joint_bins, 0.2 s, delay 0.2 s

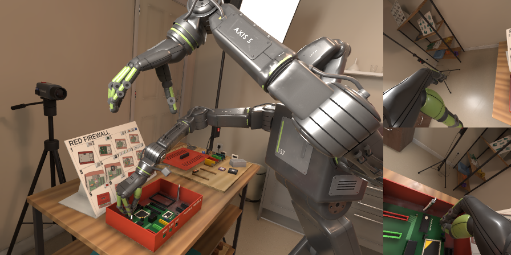R joints 80 35 -103 80 66 -37 31, 595 -139 52, -1 0 -100, 89 46 -1, 0, tips 14 41 125, 23 48 125, 6 50 125, -10 41 63, -21 39 57. L joints 111 23 -70 72 72 -98 45, 578 120 478, 0 0 -100, -100 0 0, 96, tips 15 12 123, 21 -106 124, 4 -106 125, -13 -107 122, -28 -104 102. Torso joints 442. Base. Camera 610 605 568, -26 -93 -25, -97 24 11

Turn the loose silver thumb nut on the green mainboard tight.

114 123 154 104 177 106 30 0 128 127 128 128 128 128 128 128 128 128 128 128 128 128 128 128 128 128 128 128 128 128 255 128 128 128 128 128 128 128 128 128 128 128 128 128 128 128 128 128 128 128
